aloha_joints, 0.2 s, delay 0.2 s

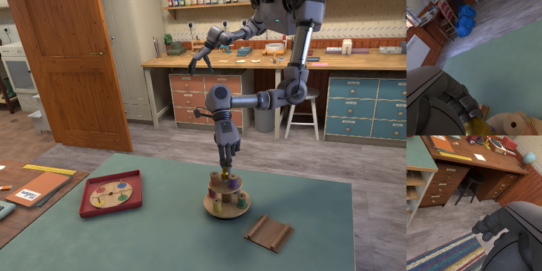R joints -33 53 138 18 -62 43, 350 -360 276, 0 0 -100, 100 0 0, 96, tips 15 -12 123, 26 105 124, 5 106 125, -16 106 122, -40 102 103. L joints 13 16 86 -22 -93 81, 469 486 197, 0 1 -100, -8 -100 -1, 25, tips 15 -27 124, 22 -66 125, 5 -66 125, -12 -43 56, -28 -39 51. Torso joints 631. Base. Camera 691 1377 763, -16 -88 -45, -97 22 -9
[0.221, 0.277, 1.494, -0.380, -1.627, 1.405, 0.26, 0.015, -0.027, 0.124, 0.022, -0.066, 0.125, 0.005, -0.066, 0.125, -0.012, -0.043, 0.056, -0.028, -0.039, 0.051, -0.581, 0.926, 2.417, 0.311, -1.079, 0.746, 1.00, 0.015, -0.012, 0.123, 0.026, 0.105, 0.124, 0.005, 0.106, 0.125, -0.016, 0.106, 0.122, -0.040, 0.102, 0.103, 0.631, 0.000, 0.000, 0.000]

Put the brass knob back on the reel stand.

[0.219, 0.273, 1.484, -0.389, -1.613, 1.423, 0.10, 0.017, -0.045, 0.119, 0.021, -0.056, 0.122, 0.005, -0.057, 0.122, -0.012, -0.043, 0.056, -0.027, -0.039, 0.051, -0.578, 0.923, 2.417, 0.312, -1.081, 0.743, 1.00, 0.015, -0.012, 0.123, 0.026, 0.105, 0.124, 0.005, 0.106, 0.125, -0.016, 0.106, 0.122, -0.040, 0.102, 0.103, 0.631, 0.000, 0.000, 0.000]
